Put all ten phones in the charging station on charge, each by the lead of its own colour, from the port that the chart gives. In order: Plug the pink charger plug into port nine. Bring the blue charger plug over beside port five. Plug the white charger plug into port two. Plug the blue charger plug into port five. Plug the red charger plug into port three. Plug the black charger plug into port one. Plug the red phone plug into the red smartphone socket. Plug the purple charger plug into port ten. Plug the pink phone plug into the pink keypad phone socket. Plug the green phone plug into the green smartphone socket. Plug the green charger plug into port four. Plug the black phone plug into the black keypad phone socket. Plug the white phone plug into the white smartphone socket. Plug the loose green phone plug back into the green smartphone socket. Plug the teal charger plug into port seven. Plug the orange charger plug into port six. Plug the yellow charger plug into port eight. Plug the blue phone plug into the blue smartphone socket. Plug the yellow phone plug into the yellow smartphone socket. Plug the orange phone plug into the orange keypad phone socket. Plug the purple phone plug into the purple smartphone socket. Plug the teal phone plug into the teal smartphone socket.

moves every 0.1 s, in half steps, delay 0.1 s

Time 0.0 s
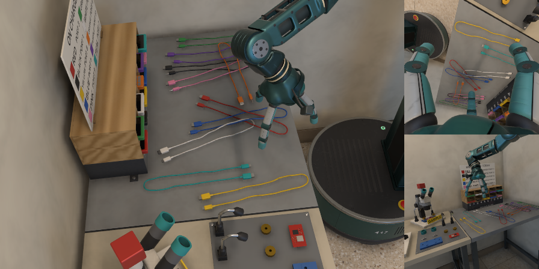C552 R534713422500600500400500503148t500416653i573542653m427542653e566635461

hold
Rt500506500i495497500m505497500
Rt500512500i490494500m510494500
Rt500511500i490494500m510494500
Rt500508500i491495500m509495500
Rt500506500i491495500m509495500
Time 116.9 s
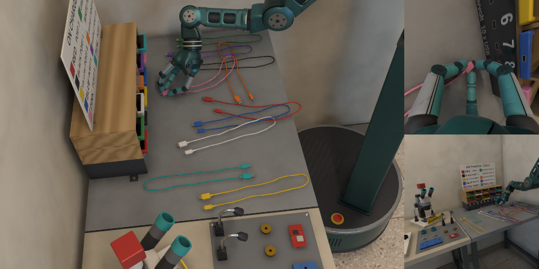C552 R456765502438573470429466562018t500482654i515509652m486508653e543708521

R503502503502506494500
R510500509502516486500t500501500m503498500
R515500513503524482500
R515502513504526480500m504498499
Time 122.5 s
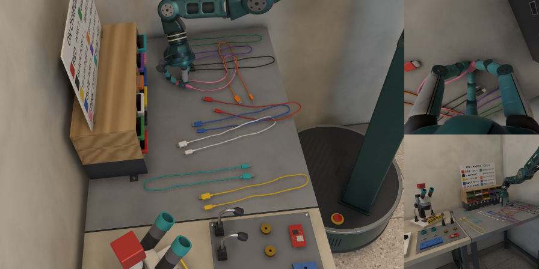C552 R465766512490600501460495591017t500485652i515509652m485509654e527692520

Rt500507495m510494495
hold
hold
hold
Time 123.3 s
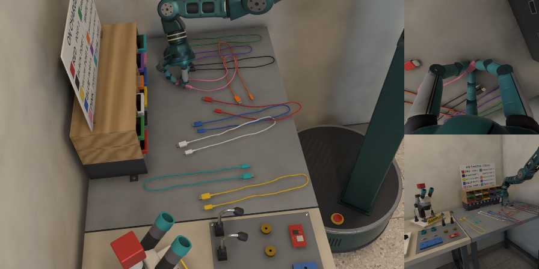C552 R465765512491600501460495591016t500484651i515509652m486508654e528693520

R500478500t500503502m505497497
Rm507496496
Rt500506498m508495496
Rt500507495m509495496
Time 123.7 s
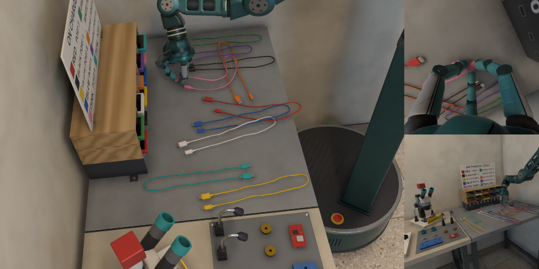C552 R465761512491600501460495591017t500483655i515509652m487508652e528694520

Rt500502497i499499500m501499500
Rt500501497i495497500m502499500
Rt500503496m504498499
Rt500505496i495497500m506497498
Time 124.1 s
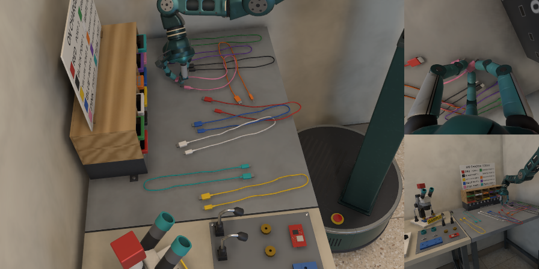C552 R465761512491600501460495591016t500482652i513507652m486508653e528694520

Rt500506497i495497500m507496497
Rt500507499m509495496
Rt500507501i495497500m510494495
hold
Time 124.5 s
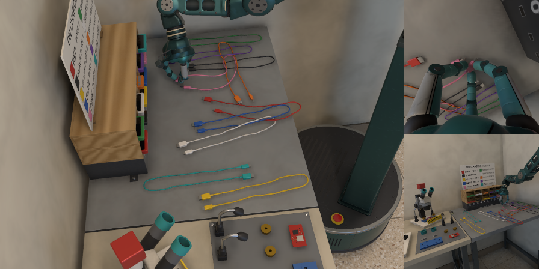C552 R465761512491600501460495591014t500483652i511506654m486508654e528694520

hold
hold
hold
R498482499501500504500
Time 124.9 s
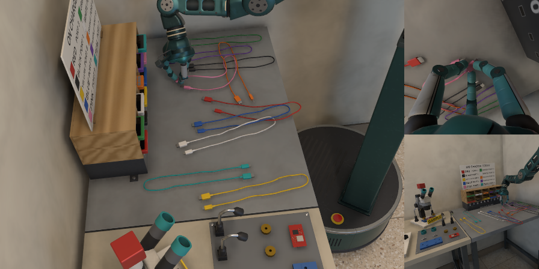C552 R465761512491600501460495591013t500483655i510506655m487508653e528694520

R498466499501500511500
R501466498502500523500
R501472498503498534500
R491452495504496538500
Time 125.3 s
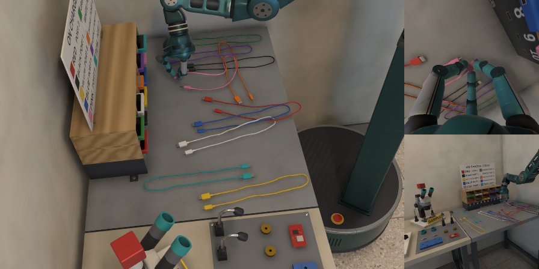C552 R465755512479598502461490591013t500483655i510506655m487508653e537703519

R479426494503492540500
R471412494502490536500
R467410493502488530500
R463408492504488524500
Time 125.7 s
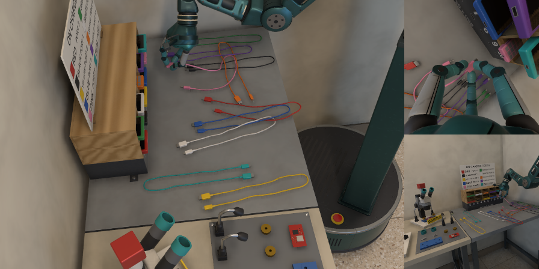C552 R459739511453588502460477589013t500483655i510506655m487508653e541706519

R461410491504486522500
R457414492503486518500
R454420493502488509500
R450440492499492496500
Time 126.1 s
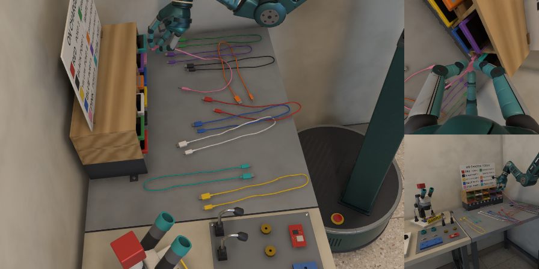C552 R449718509440580498454468583013t500483655i510506655m487508653e532698519

R450464494498494485500
R457488496499496483500
R468504497499498487500
R482508497500500494500
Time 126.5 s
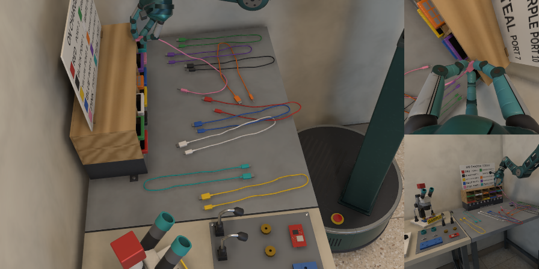C552 R441714508449586495449474582013t500483655i510506655m487508653e522684519

R494504498499500498500
hold
hold
hold
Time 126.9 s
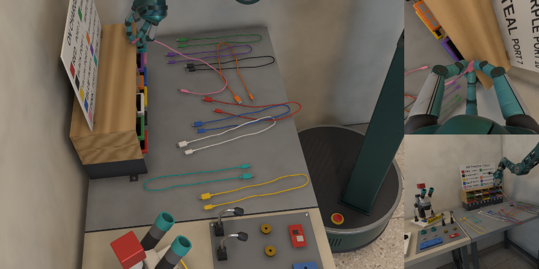C552 R439715507450587495448475582013t500483655i510506655m487508653e521683519

hold
hold
hold
hold
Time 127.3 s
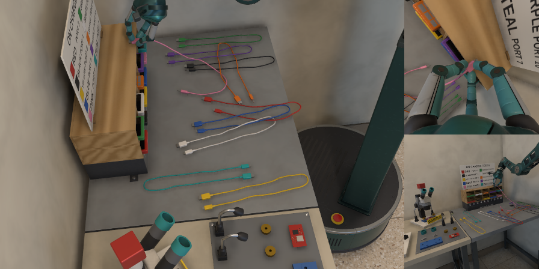C552 R439715507450587495449475582013t500483655i510506655m487508653e521683519

hold
hold
hold
hold
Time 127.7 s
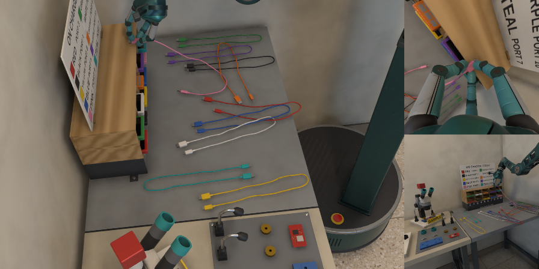C552 R439715507450587495449475582013t500483655i510506655m487508653e521683519

R502500501501500502500t500501497i502501499m502499498
R501502502501500504500t500498498i504502500
R502506501t500498498m503498498
R502506501t500502496i503501499m504497497
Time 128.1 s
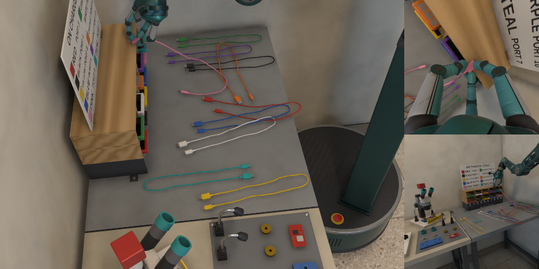C552 R439716508449586495449474582016t500481653i513507655m487508653e522684519

Rt500506497i497499498m505497498
Rt500509498i496497498m506497498
hold
Rt500503501m501500500
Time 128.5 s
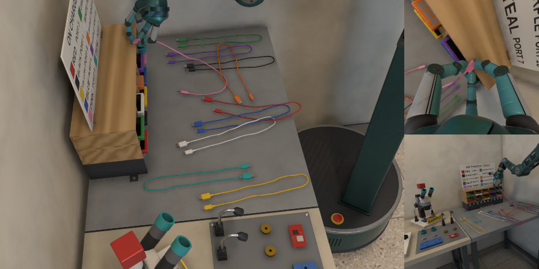C552 R440716508449586495449474582014t500482652i512507653m487507653e522685519

Rt500504501m502499500
Rt500499500i495497498m496502500
R498502501t500498498i492496497m496502499
Rt500495498m496502499
